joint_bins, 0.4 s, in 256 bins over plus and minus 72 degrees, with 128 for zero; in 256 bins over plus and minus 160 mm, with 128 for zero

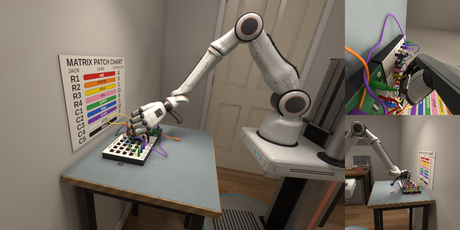R joints 14 35 114 -50 -54 -23, 751 -14 64, 83 -13 -54, 16 99 0, 0, tips 24 57 153, 26 79 159, 9 64 89, -14 61 80, -31 60 72. Torso joints 516. Base. Camera 557 677 413, 0 -94 -34, -100 -3 9

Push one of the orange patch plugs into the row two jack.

128 129 128 128 127 128 0 128 128 128 128 128 128 128 128 128 128 128 128 128 128 128 128 128 128 128
